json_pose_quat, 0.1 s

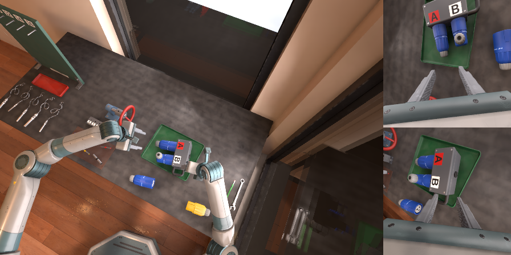R 702 -269 115, 13 42 -90, 9 -91 -41, 52. L 767 6 143, 25 -20 -95, -97 -6 -25, 66. Camera 472 -341 1199, 38 10 -92, 28 -96 1
{"right": {"position": [0.702, -0.269, 0.115], "rotation": [0.212, -0.974, -0.032, -0.072], "gripper": 0.052}, "left": {"position": [0.767, 0.006, 0.143], "rotation": [0.016, -0.710, 0.685, -0.163], "gripper": 0.066}}

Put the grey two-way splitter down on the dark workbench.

{"right": {"position": [0.713, -0.249, 0.119], "rotation": [0.136, -0.980, -0.035, -0.142], "gripper": 0.063}, "left": {"position": [0.752, 0.036, 0.157], "rotation": [0.013, -0.710, 0.686, -0.159]}}
